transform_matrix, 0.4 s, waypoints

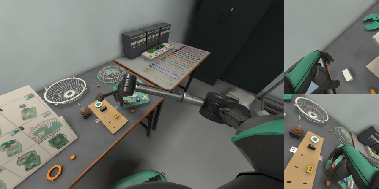R 493 -29 93, 0 0 -100, 97 24 0, 30, tips 15 24 124, 24 69 126, 7 69 125, -10 41 66, -21 39 59. L 296 761 164, 0 0 -100, -92 -40 0, 62, tips 15 -8 124, 24 -86 126, 6 -85 125, -10 -40 66, -21 -40 59. Base. Camera 120 -25 529, 65 -23 -72, -30 -95 3
right matrix: -0.243 0.970 0.004 0.493 0.970 0.243 -0.004 -0.029 -0.005 0.003 -1.000 0.093; gripper: 0.030; thumb: 0.015 0.024 0.124; index: 0.024 0.069 0.126; middle: 0.007 0.069 0.125; ring: -0.010 0.041 0.066; little: -0.021 0.039 0.059
left matrix: 0.402 -0.915 -0.001 0.296 -0.915 -0.402 -0.002 0.761 0.002 0.002 -1.000 0.164; gripper: 0.062; thumb: 0.015 -0.008 0.124; index: 0.024 -0.086 0.126; middle: 0.006 -0.085 0.125; ring: -0.010 -0.040 0.066; little: -0.021 -0.040 0.059
base: 0.000 0.000 0.000

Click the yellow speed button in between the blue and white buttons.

right matrix: -0.472 0.882 0.004 0.460 0.882 0.472 -0.004 0.000 -0.006 0.001 -1.000 0.079; thumb: 0.014 0.024 0.124; little: -0.022 0.039 0.059
left middle: 0.006 -0.086 0.125; little: -0.020 -0.040 0.059
